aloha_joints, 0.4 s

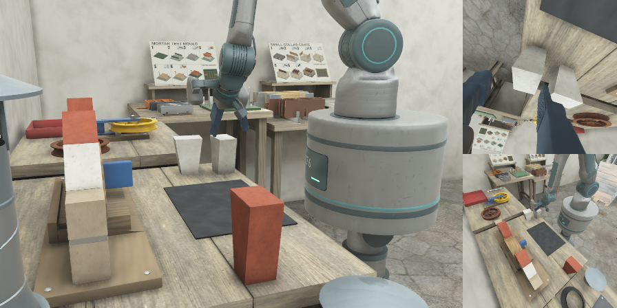R joints 6 30 142 83 -34 -14, 394 -180 134, 13 -58 -80, 97 22 0, 78. Torso joints 220. Base. Camera 558 984 346, -17 -96 -23, -98 18 0
[0.109, 0.517, 2.474, 1.441, -0.602, -0.250, 0.87, 0.220, 0.000, 0.000, 0.000]

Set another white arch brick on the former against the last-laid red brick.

[0.119, 0.547, 2.466, 1.395, -0.601, -0.205, 0.87, 0.220, 0.000, 0.000, 0.000]
